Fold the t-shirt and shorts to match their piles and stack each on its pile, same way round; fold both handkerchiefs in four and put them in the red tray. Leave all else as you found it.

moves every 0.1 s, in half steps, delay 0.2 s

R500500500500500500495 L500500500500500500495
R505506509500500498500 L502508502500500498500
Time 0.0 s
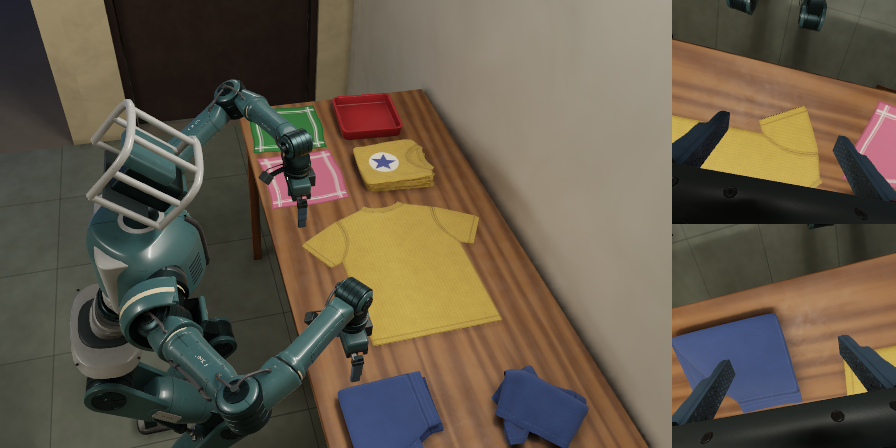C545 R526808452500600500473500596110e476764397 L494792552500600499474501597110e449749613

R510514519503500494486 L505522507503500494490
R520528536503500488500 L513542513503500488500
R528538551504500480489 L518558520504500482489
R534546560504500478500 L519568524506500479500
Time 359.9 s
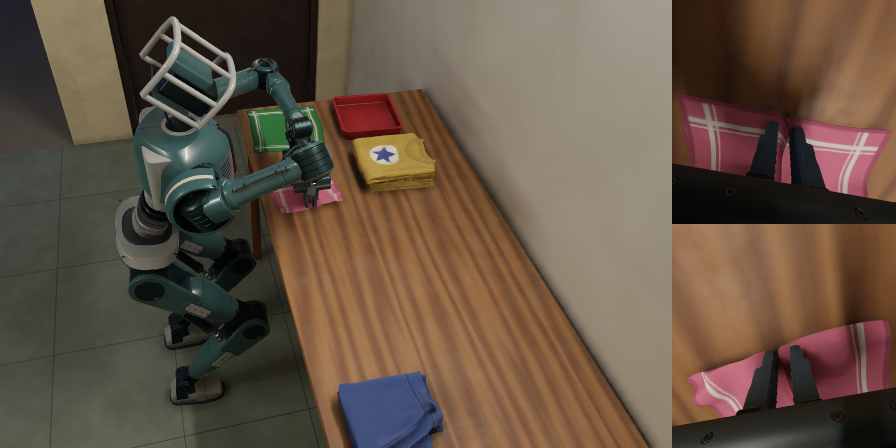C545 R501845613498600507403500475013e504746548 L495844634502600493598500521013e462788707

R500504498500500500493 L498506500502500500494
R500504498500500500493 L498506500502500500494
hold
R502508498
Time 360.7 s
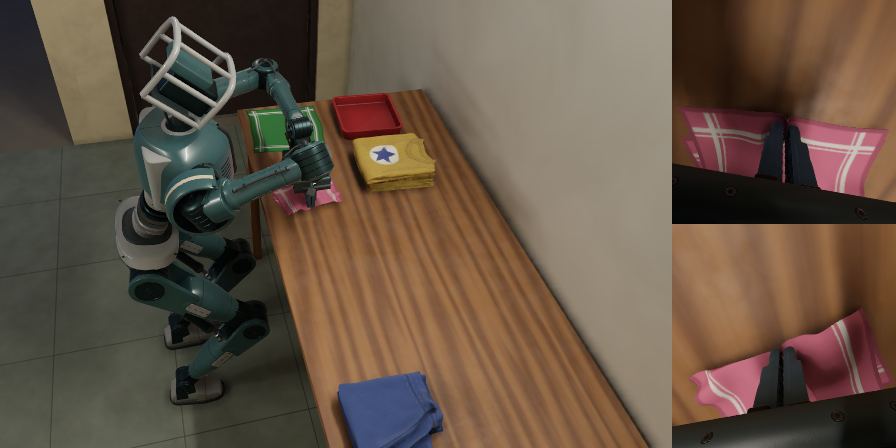C545 R501845613498600507403500475002e504746548 L495844634502600494598499521005e462788707

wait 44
R500504498500500500512 L498504502500500502509
R500502498500500500522 L498502502500500502519
hold
hold
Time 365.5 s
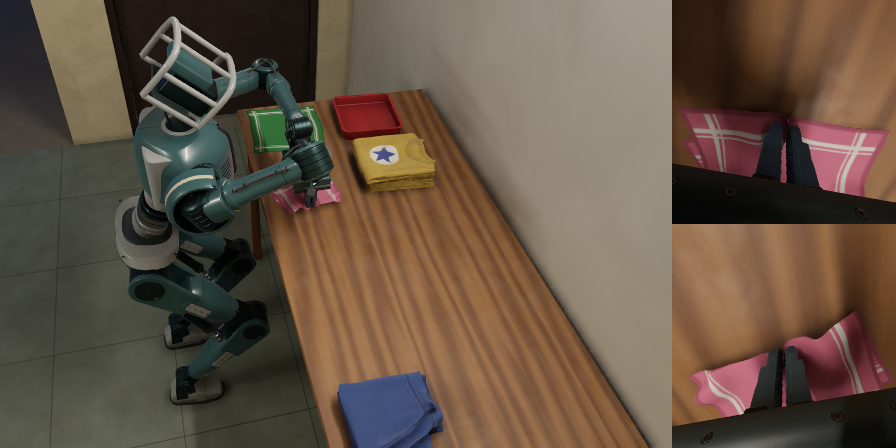C545 R502845613499600507403501475010e504746548 L494844634502600494598500521011e462788707

hold
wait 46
R500502500500500500510 L502502500500500500510
hold
hold
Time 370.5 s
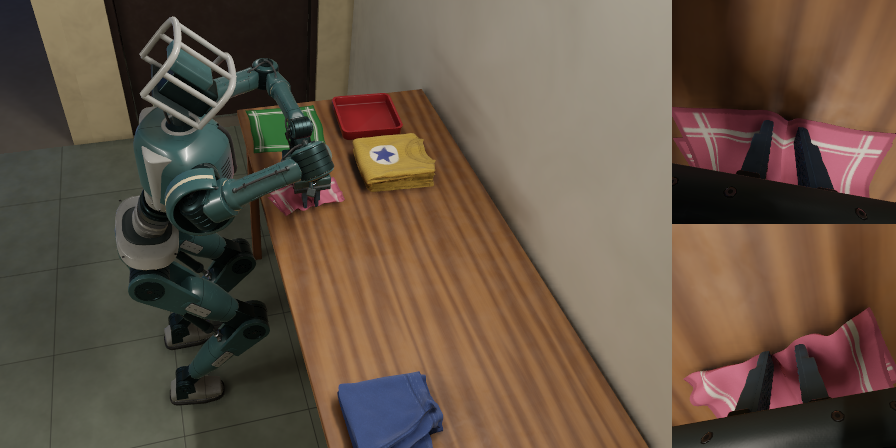C545 R501845613498600507403500475025e504746548 L494844634501600494598500521024e462788707

hold
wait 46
R500502500500500500510 L500502500500500500510
hold
hold
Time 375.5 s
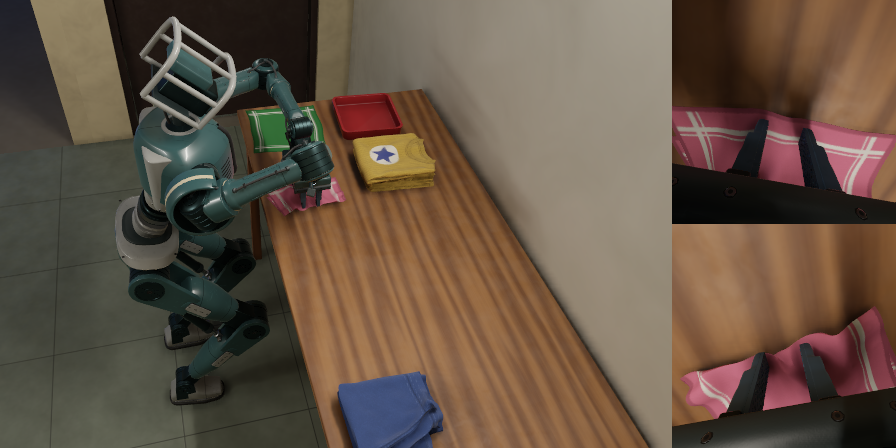C545 R501845613498600507403500475036e504746548 L494844634502600494598500521034e462788707

hold
R500502500500500500506 L500502502498500500507
hold
L500502500500500500500
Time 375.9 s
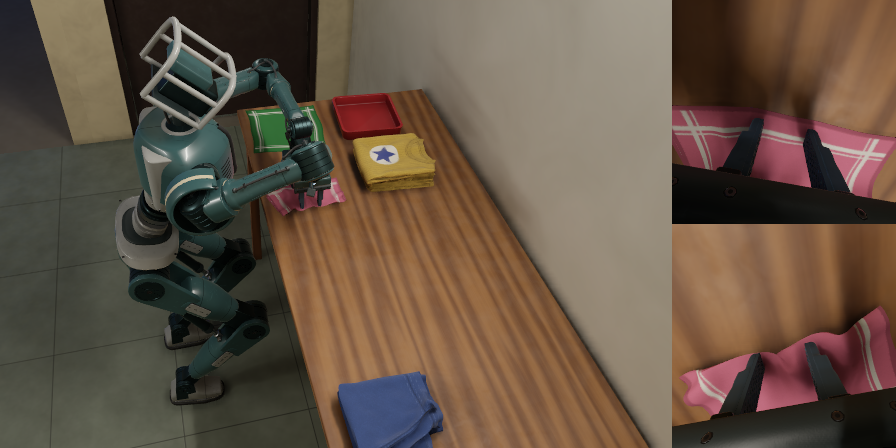C545 R501845613498600507403500475048e504746548 L494844634502600494598500521048e462788707

R500498500 L500498500
R500492500500498500500 L500494502
R500484498 L500486502500502500500
R500476498500496500500 L500476502500504500500
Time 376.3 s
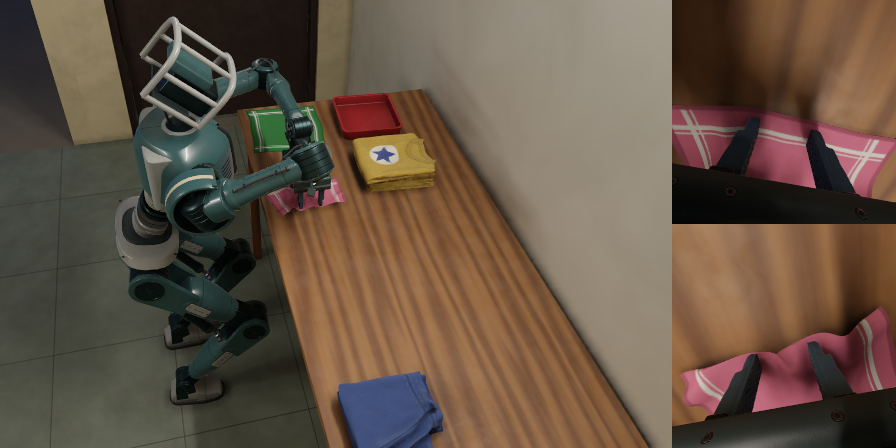C545 R501844613498600507403500475050e504746548 L494844634502600493598500521050e462788707

R500470496500496500500 L500470504500504500500
R500464496500494500500 L499468506500504500500
R499464492500488500500 L501468506500510500500
R497468490500482498500 L505468509500516500500
